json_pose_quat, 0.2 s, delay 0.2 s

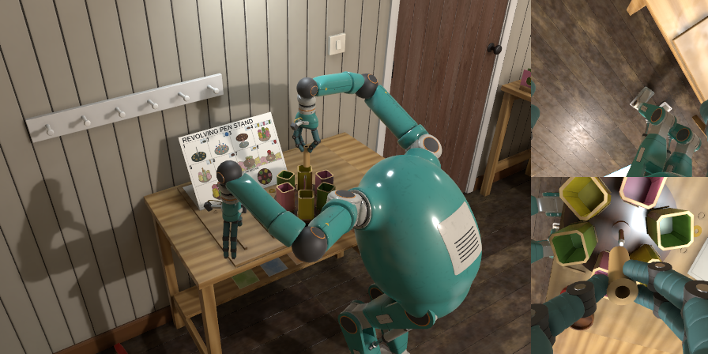R 392 80 1075, 0 0 -100, 99 12 0, 12, tips 0 -16 144, 12 11 146, -12 16 146. L 261 548 1009, 0 0 -100, 61 -79 0, 126, tips 0 75 145, 12 -74 147, -12 -74 147. Base. Camera -673 1273 1998, 61 -57 -55, -69 -72 -3
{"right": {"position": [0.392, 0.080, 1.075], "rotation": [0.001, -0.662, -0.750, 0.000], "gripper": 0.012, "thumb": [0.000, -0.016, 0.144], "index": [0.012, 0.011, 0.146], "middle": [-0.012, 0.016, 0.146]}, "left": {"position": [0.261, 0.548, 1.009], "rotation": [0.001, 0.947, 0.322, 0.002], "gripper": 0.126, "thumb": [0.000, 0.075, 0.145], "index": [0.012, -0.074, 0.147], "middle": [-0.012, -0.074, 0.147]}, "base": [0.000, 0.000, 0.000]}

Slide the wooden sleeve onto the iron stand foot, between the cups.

{"right": {"position": [0.392, 0.083, 1.053], "rotation": [-0.013, -0.662, -0.750, -0.013], "gripper": 0.000, "thumb": [0.000, 0.001, 0.137], "index": [0.012, 0.003, 0.143], "middle": [-0.012, 0.000, 0.140]}, "left": {"position": [0.262, 0.548, 1.009]}}
